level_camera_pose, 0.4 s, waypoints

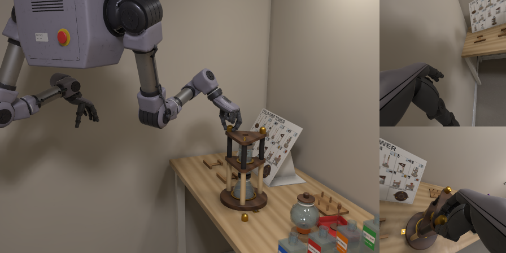R 161 406 1410, 0 100 0, 95 0 -31, 17, tips 15 30 124, 22 63 125, 5 62 125, -12 43 56, -28 40 51. L -470 416 1558, 1 100 0, -47 0 -88, 96, tips 15 12 123, 26 -105 124, 5 -106 125, -16 -106 122, -40 -102 103. Base. Camera 706, 0 27 96, 100 1 0
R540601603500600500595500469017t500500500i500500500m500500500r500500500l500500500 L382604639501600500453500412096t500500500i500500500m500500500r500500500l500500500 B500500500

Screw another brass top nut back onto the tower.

R540601603501600500570499429005t501500500i500501500m500501500 L383604640501600500453500412096
